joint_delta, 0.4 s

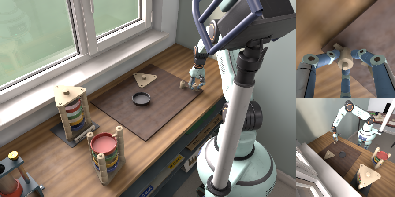R joints 41 49 90 4 37 -66, 415 -375 45, 1 -1 -100, 93 36 0, 27, tips 0 -22 147, 18 10 147, -19 11 147. Torso joints 318. Base. Camera -195 761 1041, 50 -56 -66, -74 -67 2

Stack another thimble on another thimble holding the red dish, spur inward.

R500500500500500500482t500523488i472484480m529484481 B500500500
